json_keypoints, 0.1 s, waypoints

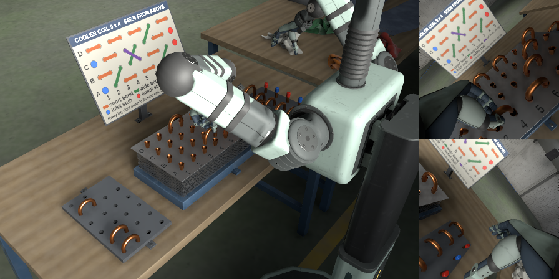R 466 -378 1116, 0 1 -100, 100 1 0, 81, tips 13 -10 103, 18 89 104, 3 90 105, -11 90 102. L 413 109 1057, -13 -18 -97, -99 1 13, 6, tips 12 -15 106, 17 -34 96, 4 -35 94, -8 -27 57. Base. Camera -271 883 1838, 51 -59 -63, -75 -66 0
{"right": {"points": [465.6, -379.2, 1236.3, 415.6, -378.8, 1116.1, 516.2, -378.0, 1116.4], "thumb": [12.5, -10.4, 103.3], "index": [17.8, 89.0, 104.3], "middle": [3.3, 89.6, 105.3], "ring": [-10.5, 89.9, 102.2]}, "left": {"points": [428.5, 130.6, 1174.1, 399.6, 109.3, 1058.8, 425.6, 109.1, 1055.3], "thumb": [11.6, -15.4, 105.9], "index": [16.6, -33.8, 96.3], "middle": [4.2, -34.5, 94.4], "ring": [-7.7, -27.3, 56.7]}, "base": [0.0, 0.0, 0.000]}

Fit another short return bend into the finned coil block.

{"right": {"points": [466.1, -377.9, 1236.3, 415.7, -377.7, 1116.4, 516.3, -377.8, 1116.3]}, "left": {"points": [429.8, 131.8, 1174.1, 404.0, 110.5, 1058.4, 423.8, 110.3, 1055.8], "thumb": [11.7, -24.7, 104.6], "index": [16.9, -31.0, 94.5], "middle": [4.2, -31.1, 91.7], "ring": [-7.7, -27.4, 56.7]}, "base": [0.4, -0.2, -0.001]}
